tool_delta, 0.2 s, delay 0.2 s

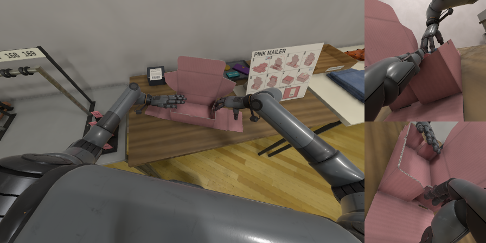R 239 538 396, 0 99 12, -84 -6 55, 96, tips 17 -13 122, 29 106 123, 6 107 125, -18 109 120. L -59 579 440, 58 80 -12, -81 56 -16, 28, tips 57 -104 74, 33 -144 96, 6 -153 101, -22 -144 97. Base. Head 12 58. Camera 1369, 0 85 53, 100 0 0

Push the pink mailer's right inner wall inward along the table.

R481473495480510491500t501500500i500500500m500501500r500498501 L498513515497502498502t504502501i500501500m500501501r501507508
